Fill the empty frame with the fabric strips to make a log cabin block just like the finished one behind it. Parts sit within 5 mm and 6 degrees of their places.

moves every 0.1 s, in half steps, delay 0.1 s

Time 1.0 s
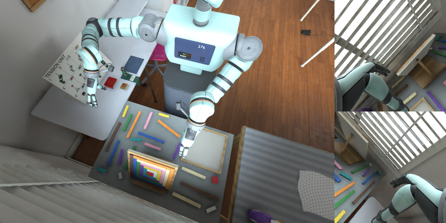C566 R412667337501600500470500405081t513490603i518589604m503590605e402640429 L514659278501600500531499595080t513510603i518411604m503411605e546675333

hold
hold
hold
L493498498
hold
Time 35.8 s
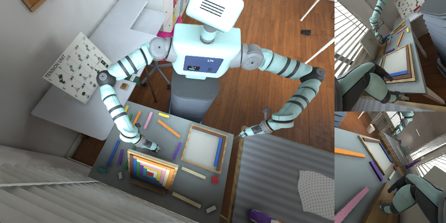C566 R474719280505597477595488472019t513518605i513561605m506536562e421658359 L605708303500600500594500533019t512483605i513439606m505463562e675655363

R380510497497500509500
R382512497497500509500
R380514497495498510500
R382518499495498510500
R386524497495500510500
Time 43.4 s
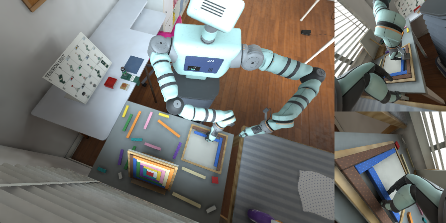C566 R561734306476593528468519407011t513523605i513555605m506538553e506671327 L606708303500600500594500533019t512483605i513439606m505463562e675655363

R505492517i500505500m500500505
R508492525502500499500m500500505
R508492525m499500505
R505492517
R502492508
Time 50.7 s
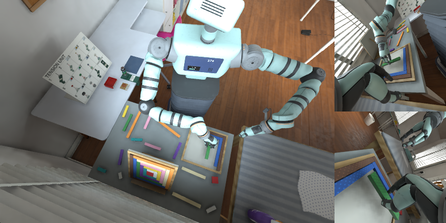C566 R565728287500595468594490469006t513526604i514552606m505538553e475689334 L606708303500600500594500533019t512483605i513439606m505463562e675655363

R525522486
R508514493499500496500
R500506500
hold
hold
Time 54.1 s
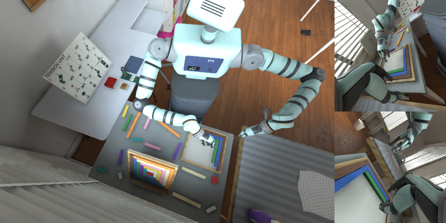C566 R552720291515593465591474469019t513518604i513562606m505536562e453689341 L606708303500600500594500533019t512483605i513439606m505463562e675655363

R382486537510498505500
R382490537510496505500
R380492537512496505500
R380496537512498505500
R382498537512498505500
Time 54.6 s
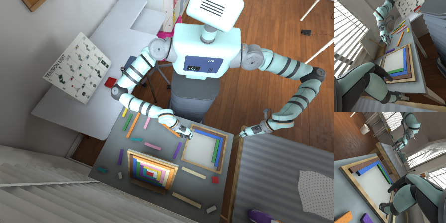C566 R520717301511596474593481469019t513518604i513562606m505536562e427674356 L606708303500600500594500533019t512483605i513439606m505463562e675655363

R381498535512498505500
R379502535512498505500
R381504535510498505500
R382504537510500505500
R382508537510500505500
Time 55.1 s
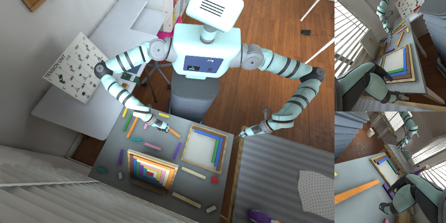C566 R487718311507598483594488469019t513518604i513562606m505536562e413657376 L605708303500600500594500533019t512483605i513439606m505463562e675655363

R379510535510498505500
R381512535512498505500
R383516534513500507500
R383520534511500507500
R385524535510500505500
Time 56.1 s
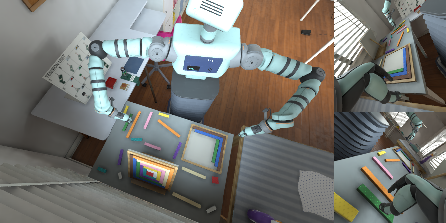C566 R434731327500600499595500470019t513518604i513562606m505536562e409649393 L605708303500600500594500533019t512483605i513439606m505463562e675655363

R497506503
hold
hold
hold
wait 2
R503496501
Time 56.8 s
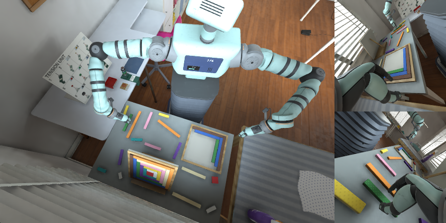C566 R433733327500600500595500469019t513518604i513562606m505536562e409650393 L605708303500600500594500533019t512483605i513439606m505463562e675655363

hold
R503498501
hold
hold
R503512503t500502500i500496500
R504524505t500504500i500494500
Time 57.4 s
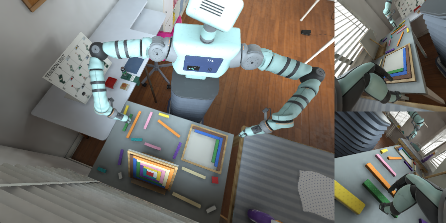C566 R434734327500600500595500470018t513518604i513561606m505536562e409651393 L605708303500600500594500533019t512483605i513439606m505463562e675655363

R501520504t500504500i500494500
R501508502t500504500i500493500
R501500502502500499500t500504500i501493500
Rt500504500i501493499
Rt500504500i501493499
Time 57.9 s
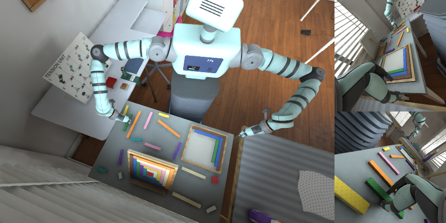C566 R434737328500600501595500469008t513523604i513551606m505536562e410654392 L605708303500600500594500533019t512483605i513439606m505463562e675655363

R503492501498502501500t500501500i500496499
R513474500498504501500t500506498i501493498m500500499
R529454497500510500500t501510497i502490496m500500497
R556448491501520502500t501511496
R583450485501530502500t501512497i501489497m500500497
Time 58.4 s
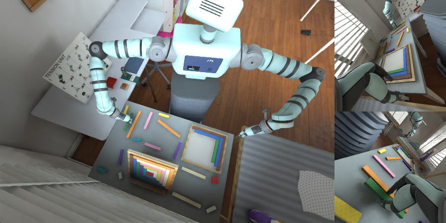C566 R440730326499600500592501461006t513524604i514549605m505537560e409647394 L605708303500600500594500533019t512483605i513439606m505463562e675655363

R600456479501536502500m500500497
R609466479503538501500i501489496
R615474479503540501500m500500497
R617478479503542501500
R616482477501542502500
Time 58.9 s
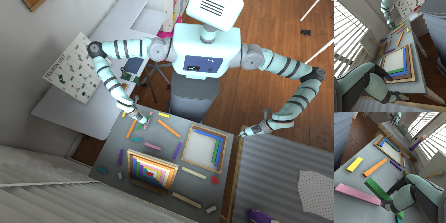C566 R470722321497600504573505432006t513524604i513549605m505537556e410648386 L605708303500600500594500533019t512483605i513439606m505463562e675655363

R616486477501544502500t501511497m500500498e523576418
R616488475500546500500
R616490475500544500500
R616494477502544499500m500501499
R615498479503544501500
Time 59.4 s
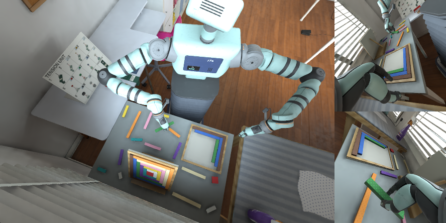C566 R502719314498600507540507409006t513524604i513549605m505537554e424670359 L605708303500600500594500533019t512483605i513439606m505463562e675655363

R615500479503544501500
R617502479503542501500
R617506479503542501500
R613510480502542499500
R611514480502542499500
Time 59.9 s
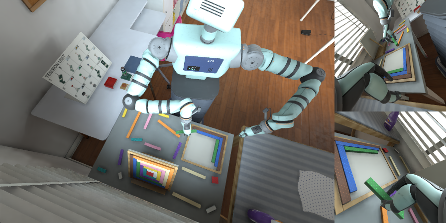C566 R534721307500599511501511401007t513524604i513549605m505538553e459680333 L606708302500600500594500533019t512483605i513439606m505463562e675655363

R609520479502542499500
R593526484501536497500
R574528488499528498500
R546528492499518498500
R524526497501512497500
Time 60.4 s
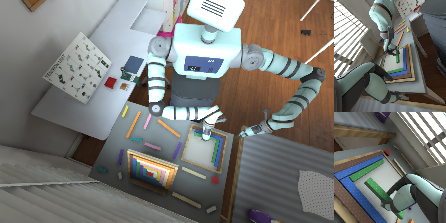C566 R557729302502599512472512405007t513524604i513549605m505538553e488683329 L606708303500600500594500533019t512483605i513439606m505463562e675655363

R508518500
hold
R496500501
hold
hold
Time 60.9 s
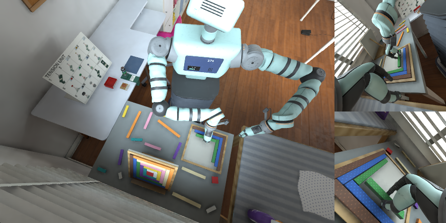C566 R559732302504599512470513406007t513524604i513549605m505538553e490684330 L606708303500600500594500533019t512483605i513439606m505463562e675655363

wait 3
R497496503
hold
R497498503
hold
hold
R497506499494502500500t500508498i501492498
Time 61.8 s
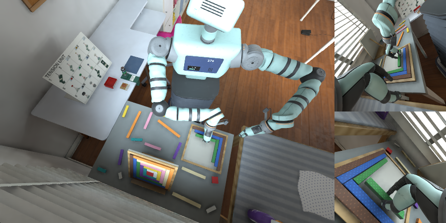C566 R558732302504599512470513406007t513524604i513549605m505538553e489684330 L606708303500600500594500533019t512483605i513439606m505463562e675655363

R499514496492504500500t500503499i500497499
R502514499494502500500t500499500i500501500
R504506499500500500500t500499500
R501498497519500494500t500498500i500502500
R497492499536500487500t500498500i500502500
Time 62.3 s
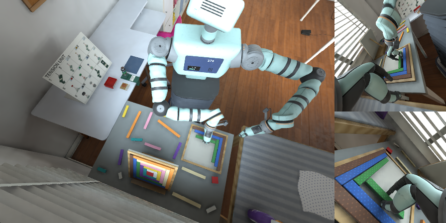C566 R559735301505599514468515406010t513522604i513552606m505538553e490685331 L606708303500600500594500533019t512483605i513439606m505463562e675655363

R500490508526500490500t500494500i499507500m500500501
R506490519t500494500i499509500m500499504
R508492527t500496500i500507500m500499503
R508492527500500500500t500499500m500499506
R506492519m500500505
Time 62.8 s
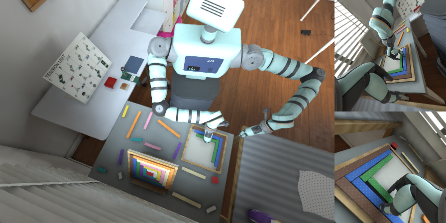C566 R561733306510596525469527409019t513517604i513561606m505536557e490685331 L606708303500600500594500533019t512483605i513439606m505463562e675655363

R500492508t500501500m500500505
R497488499
R494480494
R489464493499494503500
R484452495499484504500
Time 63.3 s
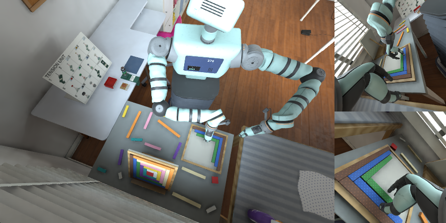C566 R560729305508596525471527408019t513518604i513561606m505536562e489682329 L606708303500600500594500533019t512483605i513439606m505463562e675655363

R469448489496468508500
R454454481493454511500
R447466477491446511500
R442478476491444511500
R442486476489444512500
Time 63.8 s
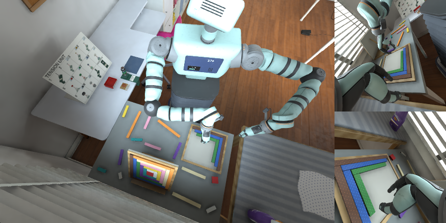C566 R548719299490598518510519402019t513518604i513561606m505536562e476678328 L606708303500600500594500533019t512483605i513439606m505463562e675655363

R440492477488442510500
R441500478488442508500
R441504478485442507500
R441510478485442505500
R439514477484442503500
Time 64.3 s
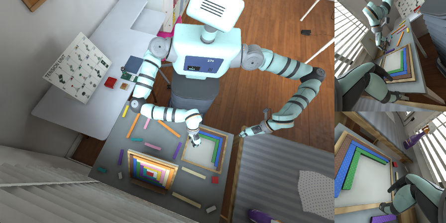C566 R532720292479598496558510419019t513518604i513561606m505536562e456680334 L606708303500600500594500533019t512483605i513439606m505463562e675655363

R437520478484444503500
R439528479484444501500
R445536479485450498500
R455540483489460497500
R470538490493474498500
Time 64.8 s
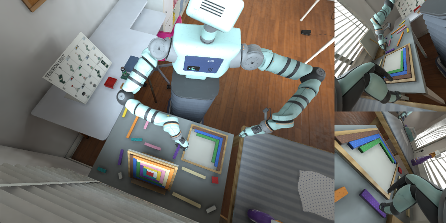C566 R517728285486596474589501454019t513518604i513561606m505536562e440681345 L605708303500600500594500533019t512483605i513439606m505463562e675655363

R484532496496486499500
R494518500
R501506502
R501500502
hold
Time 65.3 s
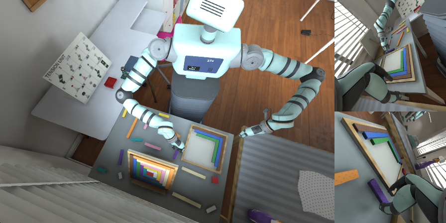C566 R515734284488595471592500460019t513518604i513561606m505536562e440683347 L606708303500600500594500533019t512483605i513439606m505463562e675655363

hold
R501510502t500502500i500496499
R501520504t500505500i500494499
R501516504i500495500
R501506502t500504500i500496500
Rt500504500i500496500
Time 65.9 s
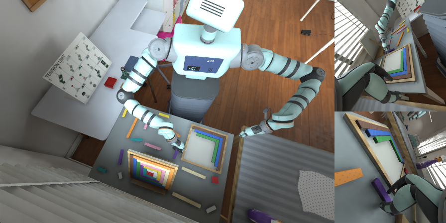C566 R515737284488595472592500460012t513522604i513556605m505536562e441685347 L606708303500600500594500533019t512483605i513439606m505463562e675655363

R499498503t500504500i500495500
R499496503t500504500
R499492503t500504500i500495500
R503474501t500503499i500497499
R511454503t500507498i501493497m500500498
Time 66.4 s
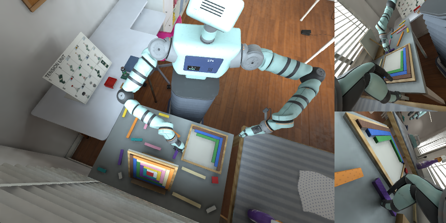C566 R516736284488595472592500460007t513525605i513552606m505536562e440684347 L606708303500600500594500533019t512483605i513439606m505463562e675655363

R533440505499498498500t500504498i501496498m500500497
R556434504499496496500t500506499i501495499
R579442505496494495500m500500497
R594458507498494492500
R600476507498494492500
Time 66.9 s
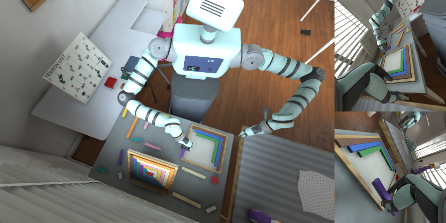C566 R530722285492595470593496463006t513526605i513552606m505537558e449680338 L606708303500600500594500533019t512483605i513439606m505463562e675655363

R601490509496494493500
R601504509496494493500i501494498m500500498
R597518508498494492500t501507498i501492498
R578532507498494492500t501508498m500500498
R556542506t501509497i501491497m500500498
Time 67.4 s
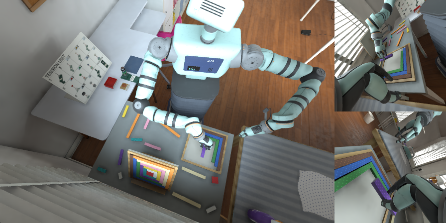C566 R558723286499595468594490468006t513526605i513552606m505537556e469686333 L606708303500600500594500533019t512483605i513439606m505463562e675655363

R533538505497498497500t501510497i501490497
R513530502t502511497i502489496m500501498
R503516501t501509497i501491497
R499504503t501506498i501494498
Rt500505499i500495499m500500501
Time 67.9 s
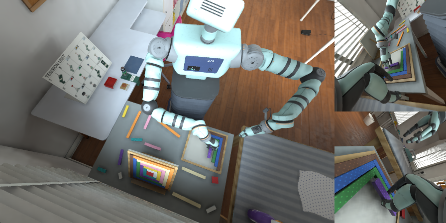C566 R565731286501594467595488470006t513526604i513551605m505538554e474691335 L606708303500600500594500533019t512483605i513439606m505463562e675655363

R499498503
Rm500499502
hold
hold
R499506503497500497500t500503499i500497499
R501514504492502496500t500500499i500499500m500501499
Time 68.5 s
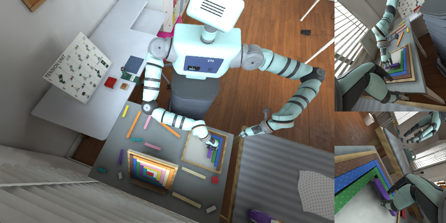C566 R565732286502594466594488470006t513525605i513552606m506537555e474691335 L606708303500600500594500533019t512483605i513439606m505463562e675655363

R504512505t500499500i500501500
R502504508496500495500t500498500i500502500
R497498505495500483500t500498500i500502499
R494492502491500471500t500497500i500503500
R504490501493500477500t500493500i500508500m500499503
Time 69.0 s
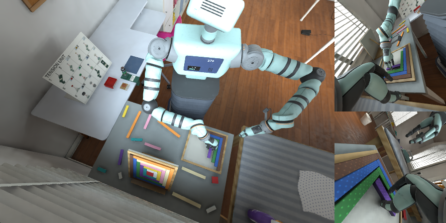C566 R566734287510592461592477470010t512523604i513554605m506538555e471697340 L606708303500600500594500533019t512483605i513439606m505463562e675655363

R516492497t500494500m500499504
R522494497t500497500m500500505
R522492497i500501500m500500505
R512492498
hold
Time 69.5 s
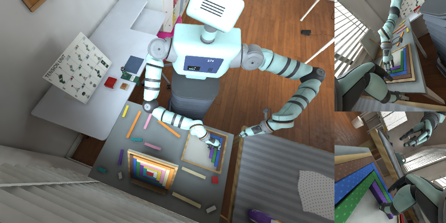C566 R570733286517590459591470470019t512517604i513561606m506537561e475698340 L606708303500600500594500533019t512483605i513439606m505463562e675655363

R493488504
R489480504
R478466503
R462456499501498502500
R431454494501496504500
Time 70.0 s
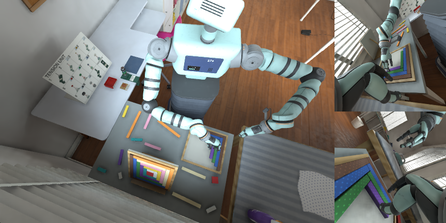C566 R567727286517590459591470470019t512517604i513561606m506537562e470695339 L606708303500600500594500533019t512483605i513439606m505463562e675655363

R403458490502494506500
R384468490504494507500
R373476489504494507500
R371482490502494508500
R371486488502492508500
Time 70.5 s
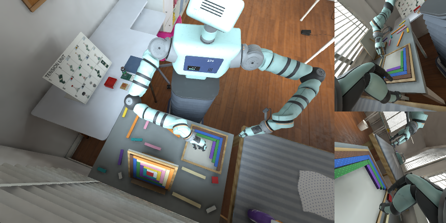C566 R538719283513592462594476475019t512517604i513561606m506537562e444678341 L605708303500600500594500533019t512483605i513439606m505463562e675655363

R371492488505492509500
R369494488505494509500
R369498488502494508500
R371500488502494508500
R371502488502494508500
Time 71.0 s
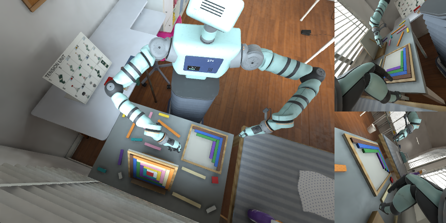C566 R503718280509593465597484481019t512517604i513561606m506537562e427666351 L606708303500600500594500533019t512483605i513439606m505463562e675655363

R371504488502494508500
R373506489503494510500
R375510488503494510500
R373512489502494508500
R375516488502494508500
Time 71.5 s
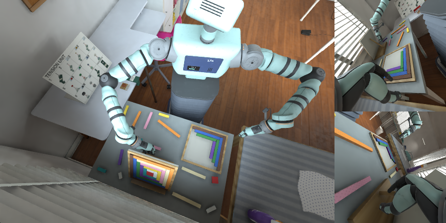C566 R468721276504595468599491486019t512517604i513561606m506537562e422667359 L605708303500600500594500533019t512483605i513439606m505463562e675655363

R376522490503494510500
R379526489501494510500
R395530491500494508500
R416532492500496508500
R446532496
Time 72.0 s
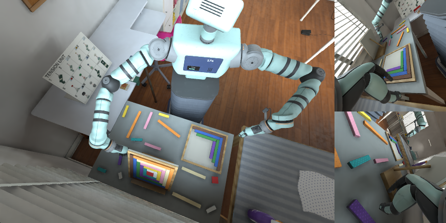C566 R436728273500595469600497492019t512517604i513561606m506537562e427671354 L605708303500600500594500533019t512483605i513439606m505463562e675655363

R470526499502500506500
R487516500501500504500
R498506501
R503500501
hold
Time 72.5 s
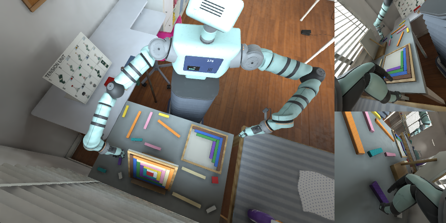C566 R430734272498595469600499493019t512517604i513561606m506537562e431673350 L605708303500600500594500533019t512483605i513439606m505463562e675655363

hold
hold
hold
R503496503
R505496503
hold
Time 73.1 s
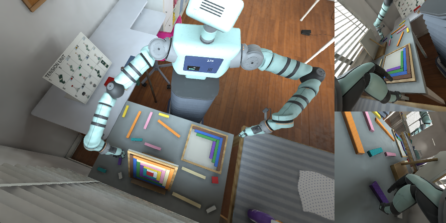C566 R430734272498595469600500493019t512517604i513561606m506537562e430673351 L605708303500600500594500533019t512483605i513439606m505463562e675655363

hold
hold
R502508506t500505500i500494500
R502518508500498500500
R502516506t500505500i500494500
R501506504t500505500i500493500
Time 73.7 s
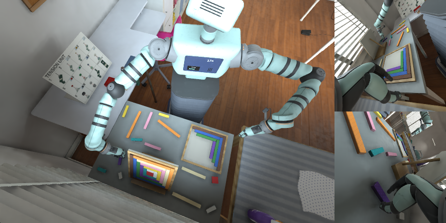C566 R431737273498595469600500494012t512521604i513556606m506537562e432674350 L605708303500600500594500533019t512483605i513439606m505463562e675655363

Ri500494500
Rt500504500i500493500
Rt501502500i501496499
R503492503t501506498i501493497m500500499
R512474505498506501500t501510497i502489496m500500497
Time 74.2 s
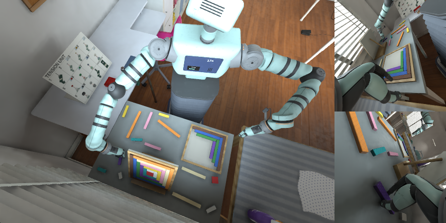C566 R431737273498595470600500494007t513524605i513551606m506537562e431674351 L605708303500600500594500533019t512483605i513439606m505463562e675655363

R525454507499512503500t501512496i502489496
R554446513501522502500m500500497
R585450518501534502500m500500497
R606458524501542502500
R616466525501546502500m500500497
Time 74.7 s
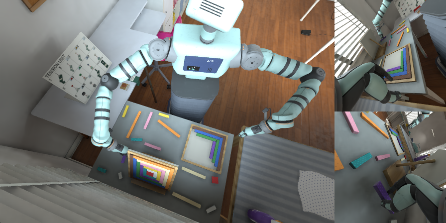C566 R445726276489595471596503473006t513525604i513550605m506537557e419666363 L605708303500600500594500533019t512483605i513439606m505463562e675655363

R620474524501548502500
R621478525500546500500
R621482525502546499500m500500498
R620486524502548499500
R620488522500550500500
